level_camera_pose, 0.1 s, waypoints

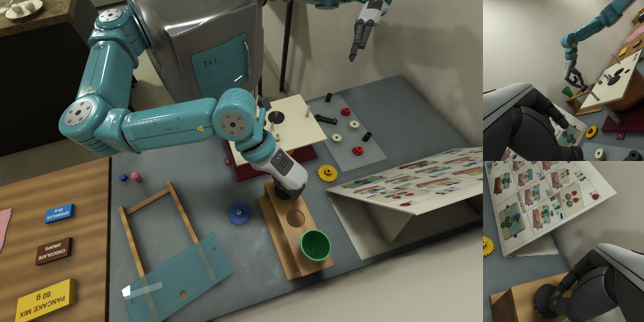R 61 460 188, 0 100 0, 79 0 -61, 0, tips 15 38 123, 17 55 125, 6 44 70. L 285 411 567, -20 87 -46, 35 50 79, 18, tips 15 -24 124, 15 -70 125, 6 -44 74. Base. Camera 603, -7 87 49, 100 8 0
R515615297500600500579500439000t500500500i500500500m500500500 L571603392480587454535550579018t500500500i500500500m500500500 B500500500

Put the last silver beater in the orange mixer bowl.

R515607297500600500580500440000t502511496i501490496m500500497 Lm500500501
